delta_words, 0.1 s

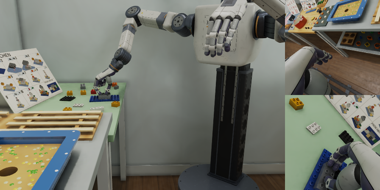R -215 350 1328, -4 100 -1, -99 -4 -11, 19, tips 14 31 123, 23 66 123, 6 63 123, -10 40 61, -21 39 55. L 207 65 699, 0 100 0, 63 0 77, 96, tips 15 12 123, 21 -106 124, 4 -106 125, -13 -107 122, -28 -104 102. Base. Camera 1150, 0 26 96, 100 1 0

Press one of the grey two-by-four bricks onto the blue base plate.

R right 5 down 19 away 2 tipaway 1 tipright 2 open 21t501487502i501509503m500512503r500500503l499501504 L left 3 tipaway 0 B500500500
